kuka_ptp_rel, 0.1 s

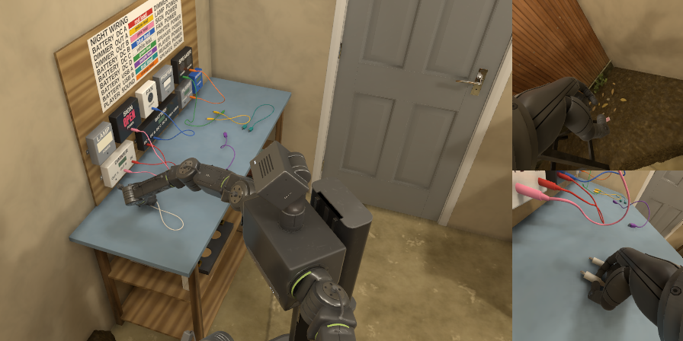R joints 34 71 -64 46 55 -72 152, 295 -754 759, 16 -34 -93, -92 -40 -2, 0, tips 15 29 90, 16 47 91, 6 37 55, -8 33 50, -18 33 45. L joints 111 68 -99 130 66 -81 87, 471 239 1062, 5 -13 -99, -94 -35 0, 12, tips 14 -22 91, 14 -57 91, 5 -36 62, -8 -34 56, -18 -33 50. Torso joints 709. Base. Camera 530 702 2120, -36 -68 -64, -90 44 3

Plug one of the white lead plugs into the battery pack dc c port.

R: PTP_REL {A1 0.04, A2 0.32, A3 0.04, A4 0.55, A5 0.01, A6 -0.29, A7 0.14}
R: GRIP(0.0)
L: GRIP(11.7)
